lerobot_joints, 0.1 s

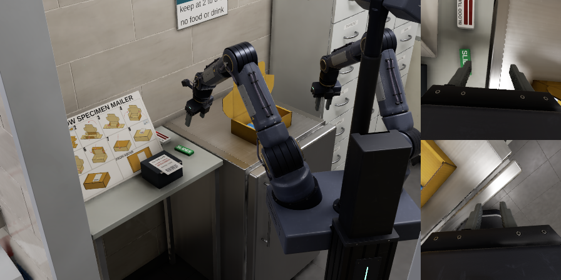R joints -38 43 -33 90 -1 45 13, 545 -105 142, 20 0 -98, -1 -100 0, 34. L joints 2 32 -25 88 -13 33 24, 559 433 130, 34 18 -92, 61 -79 7, 74. Torso joints 550. Base. Camera -1181 581 1122, 84 -10 -53, -13 -99 -2
{"right_j1.pos": -38.1, "right_j2.pos": 42.9, "right_j3.pos": -32.8, "right_j4.pos": 89.5, "right_j5.pos": -0.9, "right_j6.pos": 45.4, "right_j7.pos": 13.1, "right_grip.pos": 31, "left_j1.pos": 2.4, "left_j2.pos": 32.2, "left_j3.pos": -24.9, "left_j4.pos": 87.5, "left_j5.pos": -12.8, "left_j6.pos": 32.5, "left_j7.pos": 23.6, "left_grip.pos": 67, "t1.pos": 549.9, "forward.pos": 0.0, "left.pos": 0.0, "turn_left.pos": 0.0}

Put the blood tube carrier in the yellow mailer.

{"right_j1.pos": -38.1, "right_j2.pos": 42.8, "right_j3.pos": -32.8, "right_j4.pos": 89.5, "right_j5.pos": -0.9, "right_j6.pos": 45.4, "right_j7.pos": 13.1, "right_grip.pos": 31, "left_j1.pos": 9.4, "left_j2.pos": 37.0, "left_j3.pos": -22.5, "left_j4.pos": 76.7, "left_j5.pos": -10.4, "left_j6.pos": 36.1, "left_j7.pos": 18.5, "left_grip.pos": 67, "t1.pos": 549.9, "forward.pos": 0.0, "left.pos": 0.0, "turn_left.pos": 0.0}
